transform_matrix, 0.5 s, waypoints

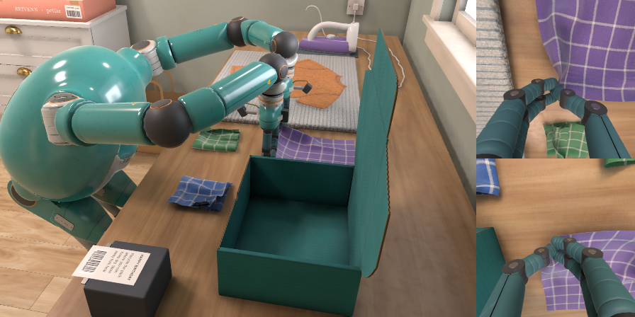R 580 -85 816, -1 2 -100, 0 100 2, 0, tips 0 -6 145, 12 1 147, -12 2 147. L 586 93 818, -1 -1 -100, 0 -100 1, 0, tips 0 3 145, 12 -5 146, -12 -4 146. Base. Camera 711 -1018 1382, -19 83 -53, 98 22 0
right matrix: -1.000 0.002 -0.006 0.580 0.002 1.000 0.020 -0.085 0.006 0.020 -1.000 0.816; gripper: 0.000; thumb: 0.000 -0.006 0.145; index: 0.012 0.001 0.147; middle: -0.012 0.002 0.147
left matrix: 1.000 -0.004 -0.007 0.586 -0.004 -1.000 -0.012 0.093 -0.007 0.012 -1.000 0.818; gripper: 0.000; thumb: 0.000 0.003 0.145; index: 0.012 -0.005 0.146; middle: -0.012 -0.004 0.146
base: 0.000 0.000 0.000

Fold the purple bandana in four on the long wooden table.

right matrix: -1.000 0.002 -0.006 0.578 0.002 1.000 0.020 -0.087 0.006 0.020 -1.000 0.820; thumb: 0.000 0.024 0.125; index: 0.012 -0.023 0.132; middle: -0.012 -0.023 0.132
left matrix: 1.000 -0.004 -0.008 0.583 -0.004 -1.000 -0.011 0.095 -0.008 0.011 -1.000 0.820; thumb: 0.000 -0.025 0.125; index: 0.012 0.019 0.133; middle: -0.012 0.020 0.132
